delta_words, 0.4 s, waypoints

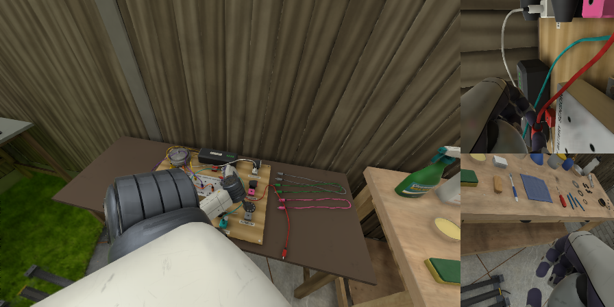R 538 355 -305, 0 100 0, 85 0 52, 6, tips 18 32 106, 18 62 108, 7 44 74, -10 40 66, -22 39 59. L -40 673 534, -62 66 42, -56 0 -83, 2, tips 18 -35 106, 18 -58 108, 6 -46 61, -10 -44 55, -22 -43 50. Base. Head 58 43. Camera 1558, 0 69 73, 100 0 0

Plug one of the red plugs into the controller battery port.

R right 1 away 1 tipaway 0 open 1t500500500i500500500m500500500r500500500l500500500 L left 3 up 3 away 2 tipnear 6 cw 2 tipright 6 close 2t501487493i503513491m500500500r500500501l500501501 B500500500 E499500
